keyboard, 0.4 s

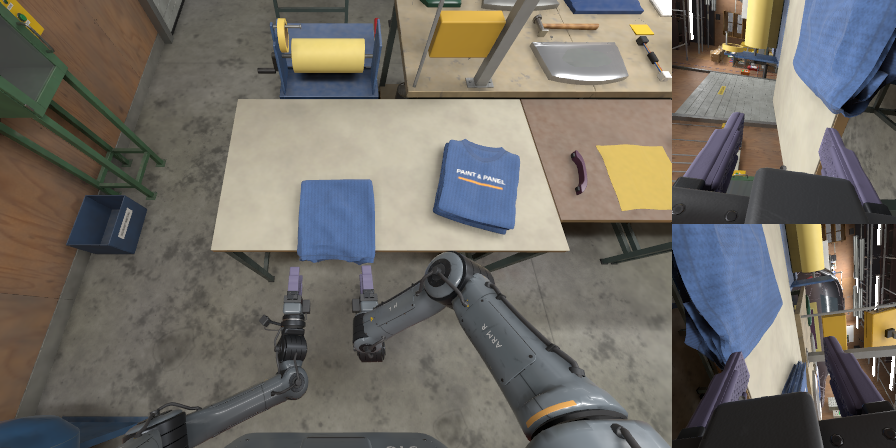R 91 816 149, -2 15 99, 0 -99 15, 70. L -123 816 146, -1 14 99, 0 99 -14, 70. Base. Head 0 69. Camera 917, 0 93 36, 100 0 0

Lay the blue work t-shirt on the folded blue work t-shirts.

R> f40 L> f40
